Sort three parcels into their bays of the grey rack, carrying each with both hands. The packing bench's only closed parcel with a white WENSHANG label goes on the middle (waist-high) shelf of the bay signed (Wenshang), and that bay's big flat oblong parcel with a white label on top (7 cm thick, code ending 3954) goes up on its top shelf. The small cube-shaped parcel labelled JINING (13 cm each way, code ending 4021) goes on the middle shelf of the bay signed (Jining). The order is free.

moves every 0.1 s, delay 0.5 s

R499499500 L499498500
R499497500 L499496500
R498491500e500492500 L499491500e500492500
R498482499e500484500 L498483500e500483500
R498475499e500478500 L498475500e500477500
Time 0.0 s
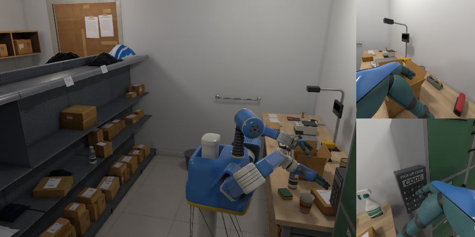C519 R665685539568565534545500411096t515488623i521606624m504606625e566647484 L713702652566567466448509415096t515512623i521394624m504394625e640688722

R498471499e499477500 L498471500e501475499
R499472500e499477501 L499472499e501475499
R499476500e500479501 L499475499e500477500
R499480500e500480500 L499478500e500480500
R498480500e500480499 L498479500e500480500
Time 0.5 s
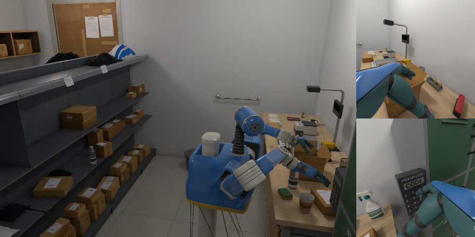C519 R665680539567566534545500411096t515488623i521606624m504606625e566644484 L713697652566567466448508415096t515512623i521394624m504394625e640685722

R498479500e501479499 L498479500e500479500
R498478499e501478500 L498478499e500478500
R499479499e500478500 L499478499e500478500
R499484500e501480500 L499483500e499481500
R499491500e502487500 L499491500e499488501
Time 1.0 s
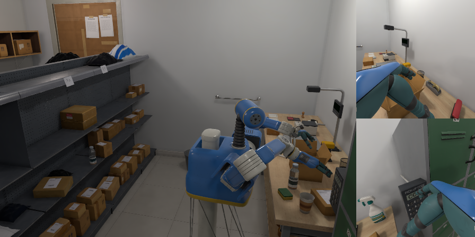C519 R665667540567565534545500411096t515488623i521606624m504606625e566633484 L713684652566567466448508415096t515512623i521394624m504394625e640673722

hold
hold
hold
hold
hold
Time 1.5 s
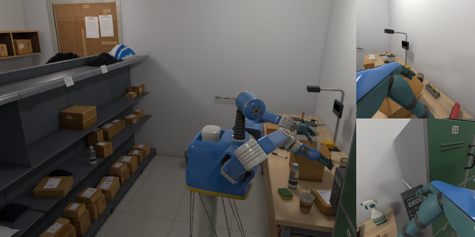C519 R665658540567565534546500411096t515488623i521606624m504606625e566622484 L713675652566567466448508415096t515512623i521394624m504394625e640663722

B496505505
B488516516
B478529529
B470539540
B466544545
B466544545
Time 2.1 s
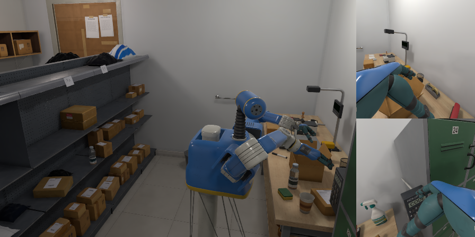C519 R665658540567566534545500411096t515488623i521606624m504606625e566621484 L713675652566567466448508415096t515512623i521394624m504394625e640662722

B469539541
B475531533
B485518520
hold
hold
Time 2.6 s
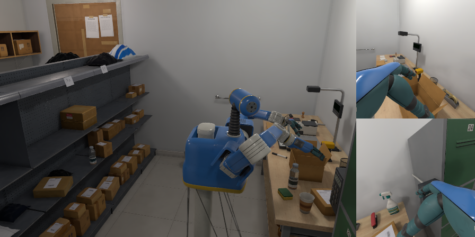C519 R666658561564565541554500416096t515488623i521606624m504606625e574620503 L703675677569568473456509411096t515512623i521394624m504394625e620664748

hold
hold
hold
hold
hold
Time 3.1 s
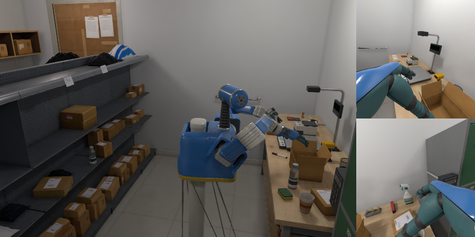C519 R662657598559566547563498422096t515488623i521606624m504606625e577622519 L685675717572567480467508406096t515512623i521394624m504394625e600660768

R499498502
hold
hold
B500500500
Lt511493502i500495498m500498500
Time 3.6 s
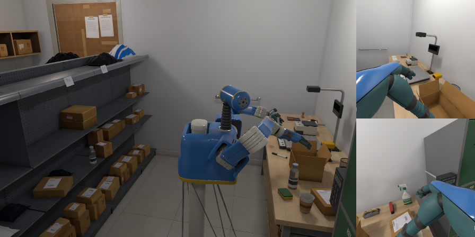C519 R663658594559565548563500422096t515488623i521606624m504606625e578621520 L686675713571567481467509406096t515512623i521394624m504394625e600662768

Lt543468499i502485493m500490498
Lt560437483i504470481m500476494
Lt547414463i505470479m500461482
Lt503411452i504475478m500464479
Lt484440465i502486485m500482488
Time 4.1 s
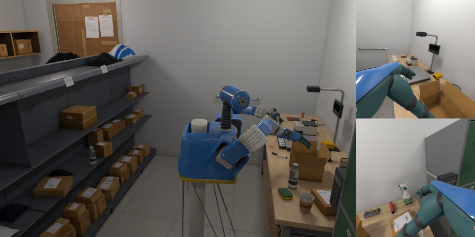C519 R663658594559565547563500422096t515488623i521606624m504606625e577621520 L687675714571567481467508406096t515512623i521394624m504394625e600661768

Li501494493m500492492
Lt489491495i500500499m500496496
Lt493496499
Rt511507502i500505498m500502500 Li500500499
Rt543533499i502515493m500510498 Li500500499
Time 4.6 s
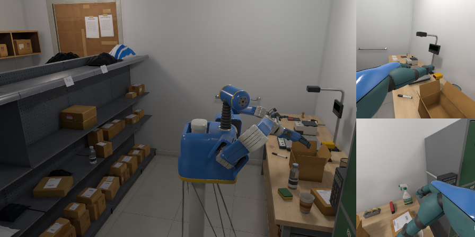C519 R663658595559566547563500422096t515488623i521606624m504606625e578621520 L687675714571567481467508406054t579428593i526362604m504356611e600662768

Rt560563483i504530481m500524494 Lt499499499i501496495
Rt547586463i505530479m500539482
Rt503589452i504525478m500535479 Lt501500499
Rt484559465i502514485m500518488
Rt479529484i501506493m500508493 Lt499500500i500497496
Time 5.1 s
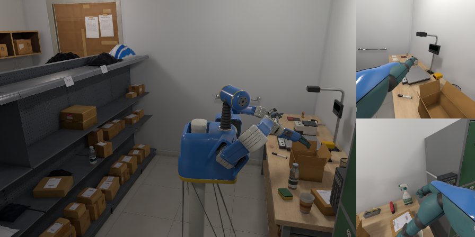C519 R663658595559565547563500422096t517489623i521606624m504607625e578621520 L686675714571567481467508406029t557397575i526360602m504347602e600662768

Rt488508497i500500499m500504496 Lt499500500
Rt493504499
Ri500500499 L499499499
Ri500500499 L500500497499501500500
Rt499501499i501504495 L501500493497503501500e503502499
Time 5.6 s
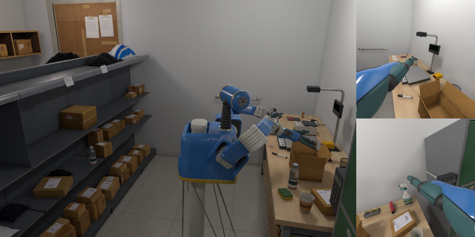C519 R663658595559565547563500422036t569594579i526642599m504649606e578621520 L686675714571567481467508406028t556396574i527359601m504346602e600662768

L503501488495504502500e507503499
Rt501500499 L505502483493506502500e508504499
Rt500500499 L506503479492507503500e509502499
Ri500503496 L506503475490509503500e511504497
L506502470488510503500e512503497
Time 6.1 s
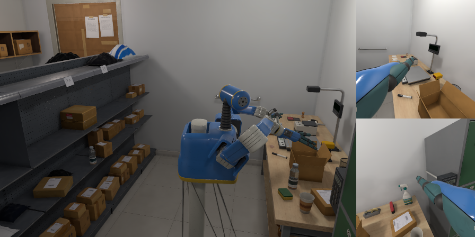C519 R663658595559565547563500422028t556603576i526639602m504653602e578621520 L687675713571567480466508406028t555396574i526359601m504346602e601661768

L506501467487511504500e514502496
L505498463487512505500
L504496460486512505500e519500494
L503494457485513504500e519500493
L501492457486513504500e518497493
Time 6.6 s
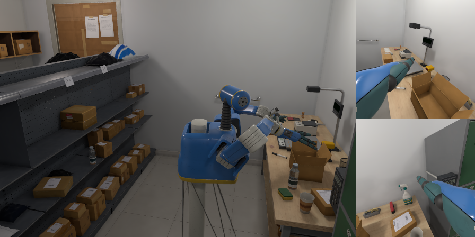C519 R663658595559565547563500422028t556604574i527641601m504653602e578621520 L690677704565567464456495410028t555396574i526359601m504347602e605663767

L498489457486513505500e517493493
L496487458486512505500e518492491
L495486459486511505500e517491491
L494485462487510505500e515489491
L494484466489509504500e513488492
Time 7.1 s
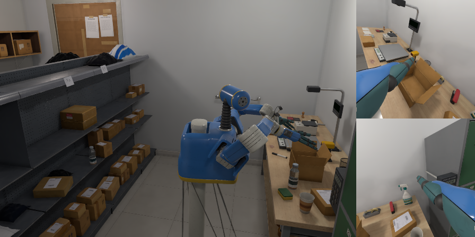C519 R663658595559566547563500422028t556604574i526641601m504653602e578621520 L692677684549560437440470426028t555396574i526359601m504347602e613663765

L493484469490508504500e512489492
L493485473491507503500e510490493
L493486478493506503500e508491494
L494488483494505502500e506493495
L495491487495504502500e504494496
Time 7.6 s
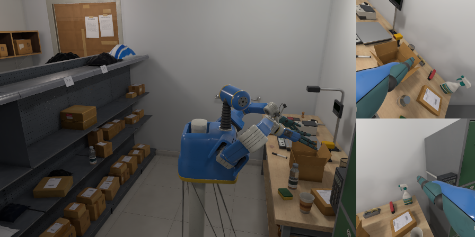C519 R663658595559565547563500422028t556604574i526641601m504653602e577621520 L690671664531547417432451446028t555396574i526359601m504347602e622659760

L497493491e503495498
hold
L498498499499500500500
hold
L499499500500500500500
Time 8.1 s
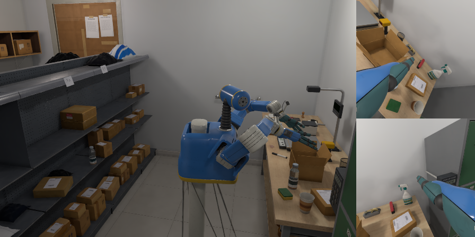C519 R663658594559565547563500422028t556604574i526641601m504653602e577621520 L687664649517535408429439464028t555396574i526359601m504347602e627653757

hold
hold
hold
R498500500503501501500
R497501501506502503500 L498498500
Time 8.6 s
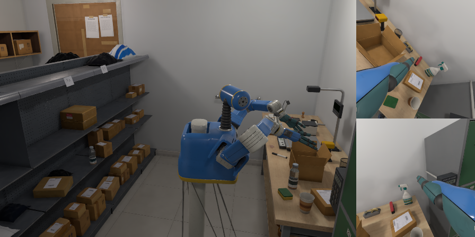C519 R663658594559565547563500422028t556604574i526641601m504653602e577621520 L686662646514531406430436469028t555396574i526359600m504347602e627652756

R495503501510503504500e495500499
R494504501515504506500e492500498
R493504501519505507500e491501497
R493503502523507509500e491502496
R491503503527509511500e490503496
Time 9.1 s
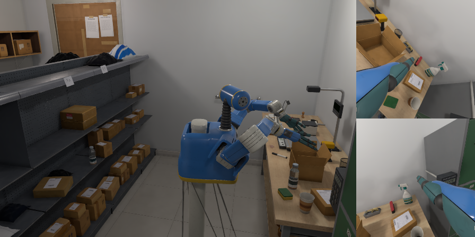C519 R663658595559565549562502422028t556604574i526641600m504653602e577621520 L686662646514531406430436469029t555396574i526359600m504347602e628652756

R491501504531511512500e488504495
R490499506535513513500e488505495
R490496508539514515500e487507494
R491492509543516517500e487508493
R492486509547517519500e487509492
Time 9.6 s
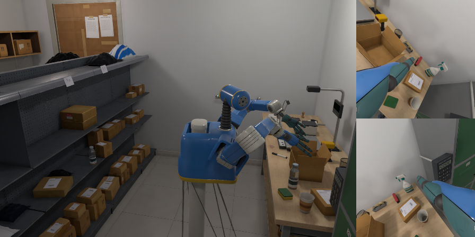C519 R660660596556554562552535422028t556604574i526641600m504653602e574621518 L686662646514531406429436469029t555396574i526359600m504347602e628652756

R493481508550518521500e487511491
R495475507554519523500e488513491
R497471505556520525500e490514490
R499467501558520528500e492515490
R502464497561519531500e494517489
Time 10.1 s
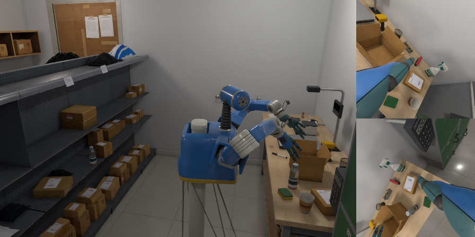C519 R657657601564521573519589458028t556604574i526641600m504653602e567624516 L686662646514531406429436469029t555396574i526359600m504347602e628652756

R505462493563517532500e496519490
R507463488564515534500e498519490
R510465483565513537500
R513468479566511539500
R516474476565509540500
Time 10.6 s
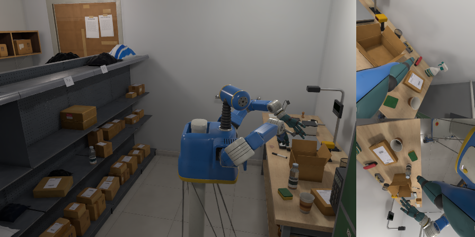C519 R657642602587491549478581555028t556604574i526641600m504653602e561631511 L686662646514531406429436469029t555396574i526359600m504347602e628652756

R518481475564507540500
R520488475563506541500
R522497477561505541500 L499499500
R523506479559504541500
R522513484556504541500
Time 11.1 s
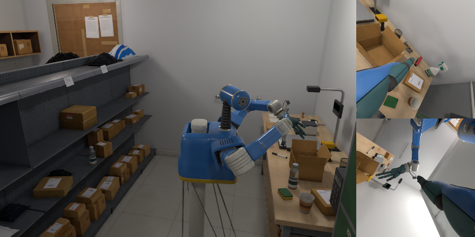C519 R663626593596513523483465592028t556604574i526641600m504653602e561640506 L686662646514531406429436469029t555396574i526359600m504347602e628652756

R520520489552504541500
R518525494547505540500e520510497
R515530499544505539500e519506499
R510531504538506538500e520503501
R506532507534506537500e519503501
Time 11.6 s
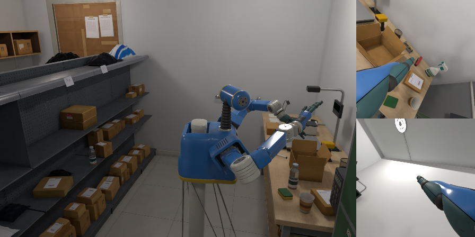C519 R673624583579541545537409519028t556604574i526641600m504653602e567648502 L686662646514531406430436469029t555396574i526359600m504347602e628652756

R502532510529506535500e518502501
R499532511525506532500e516500502
R496529511520506529500e514499502
R494526511516506527500e514499502
R493522510513505524500e514499503 Li500500499
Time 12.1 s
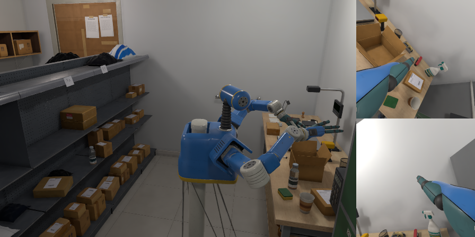C519 R681640582552537576585477453028t556604574i526641600m504653602e577652501 L686662646514531406430436469029t555396574i526359600m504347602e628652756

R492518509510504520500e511500502
R493514508507504516500e510499502
R494510506505503512500e508499502 Li501496495
R495506503503502508500e504499501
R496502501
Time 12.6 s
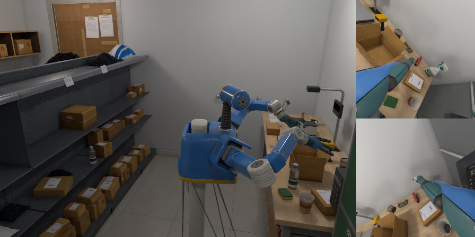C519 R680655587543531585574542447028t556604574i526641600m504653602e584652502 L686662646514531406430436469029t555396574i526359600m504347602e628652756

R498500500
Li500497496
Ri500500499
hold
hold
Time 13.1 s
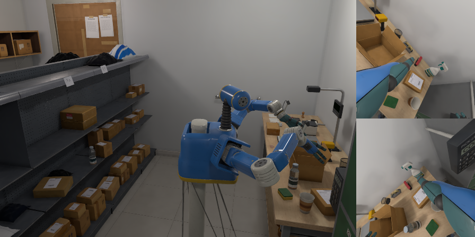C519 R678662590541531586558564450028t556604574i526641600m504653602e588652503 L686662646514531406430436469028t555396574i527360601m504347602e628652756

Ri501504495
R498498501
R497497501
hold
Ri500503496
hold
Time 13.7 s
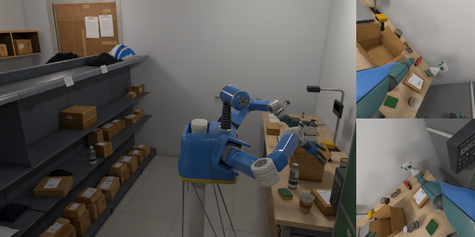C519 R678662590541531586558563449027t556604574i526639603m504653602e588652503 L686662646514531406430436469028t555396574i526359601m504347602e628652756

hold
R501503500500500501500 L500502497500500501500
R503508500501500502500 L502508492500500502500
R508516500501500504500 L505516484501500503500
R511523500501500506500 L507522477501500505500
R513527500501500506500 L509526474501500506500
R513526500501500506500 L509525475501500506500
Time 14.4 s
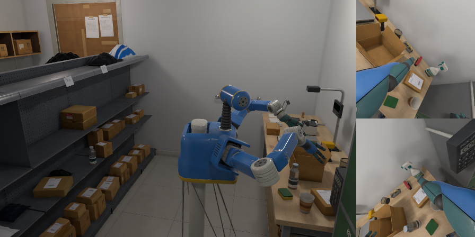C519 R677661590541531586559563449028t556604574i526641601m504653602e588651503 L686662646514531406430436469028t555396574i526359601m504347602e628652756

R509520500501500505500 L505519481500500504500
R504512501 L501511488500500503500
R500504501500500501500 L499504495
hold
R498498501
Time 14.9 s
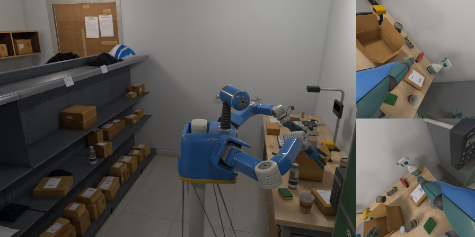C519 R682671591538533586554568451028t556604574i526641601m504653602e593656504 L689671637511533406434432468028t555396574i526359601m504347602e639658749

hold
hold
hold
hold
L498497501
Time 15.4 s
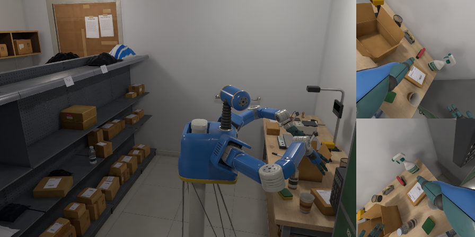C519 R685677590536534587550572451028t556604574i526641601m504653602e596659504 L691677631510534406438429468028t555396574i526359600m504347602e645661744

hold
L498498501
hold
hold
hold
R501504500 L501503499
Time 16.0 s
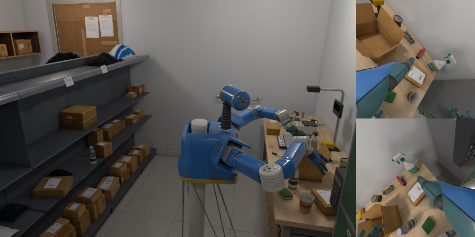C519 R685677591536534587550572451028t556604574i526641601m504653602e596659504 L691677631510534406438429468029t555396574i526359600m504347602e645661745

R504511500500499499500 L504509498500499501500
R508522499500498498500 L509520495500498503500
R513531498499498498500 L513529492501498505500e511513490
R517540498499498497500 L517538489501497506500e514517486
R519546498500497497500 L519542488501497506500e515520484
R519548498500497497500 L520545487500496506500
R519549497499497497500e511527505 L520545487500496506500
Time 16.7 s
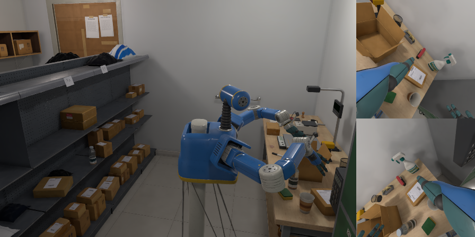C519 R686680591536534587551571451028t556604574i526641600m504653602e597660504 L691679631510534406438429468029t555396574i526359600m504347602e645662744

R519547498499497496500e511525506 L519543488501496506500
R518548498500498496500e512526508 L519544488501497507500
R518547498500498497500 L518543489501497506500
R517545498499498498500 L517542490500497505500
R515542500499498498500 L516540492500497504500
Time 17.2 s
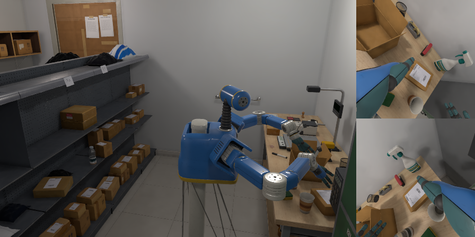C519 R694701590533533589556569454028t556604574i526641600m504653602e601671505 L701699625511536407447423464029t555396574i526359600m504347602e652671737

R513538501 L514536495e504517485
R510532502 L510531497e503512488
R508525502 L507525499500499500500e501512491
R505517501 L505518500
R503511501 L503511500
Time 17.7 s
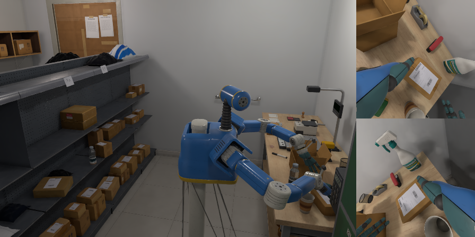C519 R705726588530532590562565456028t556604574i526641600m504653602e606685509 L711722619512538408458418461029t555396574i526359600m504347602e657683727

hold
L499500501
hold
hold
hold
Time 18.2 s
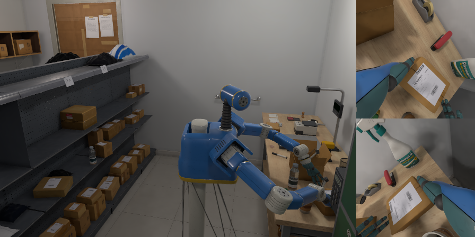C519 R710742589529531590563564457028t556604574i526641600m504653602e610694513 L717738617512539409461417460029t555396574i526359600m504347602e658691722

hold
R499499503 L500498498
R500499506 L500498495
R500500509 L500499491500501500500
R500500511 L500500489
R500500513 L499500488
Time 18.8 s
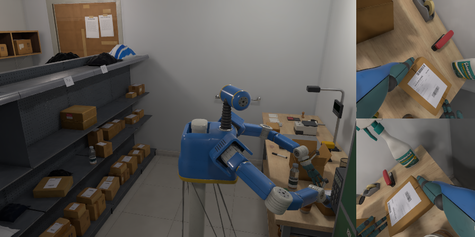C519 R710743589530532590563564457028t556604574i526641600m504653602e611694514 L717739617513539409461417460029t555396574i526359600m504347602e658692721

R500499514501500499500 L499499488
R500498515i500501498 L498498487500501500500i501500499
R499497515i501499500m501499502 L498497487i501501500
R499494514i500496504m501499502 L498494488i500504504m501502503
R498490513i501496504m501497504 L498489489i501504504m501503504
